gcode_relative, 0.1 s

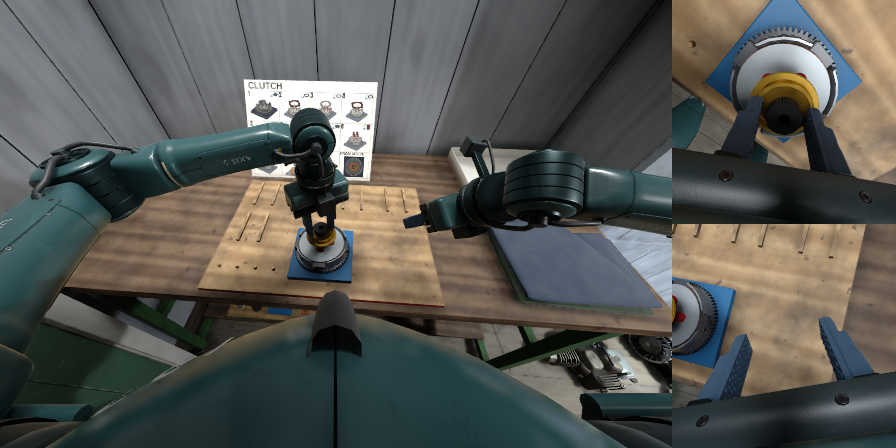R 407 -176 172, 54 21 -82, 35 -94 -1, 63. L 426 34 124, 0 0 -100, 46 -89 0, 39. Base. Head 0 49. Camera 107 0 496, 66 0 -75, 0 -100 0

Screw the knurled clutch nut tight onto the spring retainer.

T2 G91 G1 X0.1 Y-0.6 Z0.0 A0.0 B0.0 C11.3 S39.2
